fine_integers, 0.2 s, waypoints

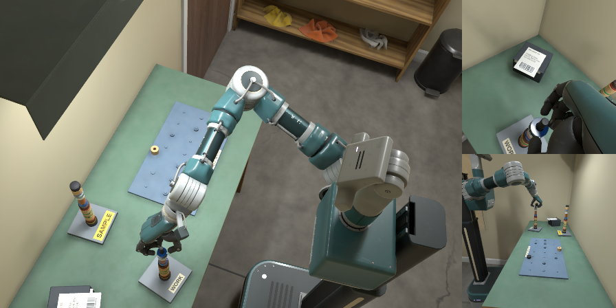R 485 130 230, -28 26 -92, 93 32 -19, 19, tips 17 23 107, 17 71 108, 6 44 73, -10 40 64, -22 39 59. Camera 335 460 1332, 3 -52 -85, -97 -22 10
48455,13020,22950,-16327,-22170,-659,1916,1678,2308,10672,1670,7091,10792,631,4355,7347,-969,4000,6387,-2178,3915,5883

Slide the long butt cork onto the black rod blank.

48453,13019,22951,-16328,-22170,-660,1950,1690,2274,10672,1646,7095,10784,632,4356,7367,-969,4001,6583,-2156,3873,5939
